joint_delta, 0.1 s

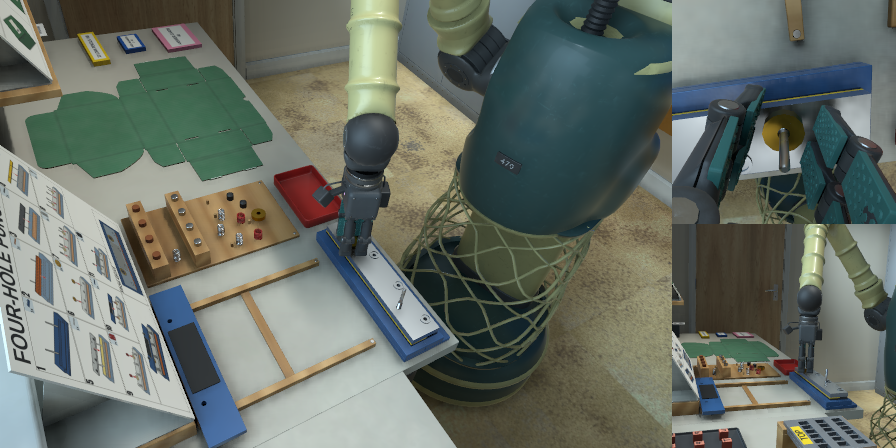R joints 149 13 27 122 -39 -41 89, 592 -90 68, -2 -1 -100, -64 -77 2, 40. Torso joints 441. Base. Camera 1132 301 756, -55 -45 -70, -70 71 11

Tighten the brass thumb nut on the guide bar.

R500498499499501500503501 B500500500
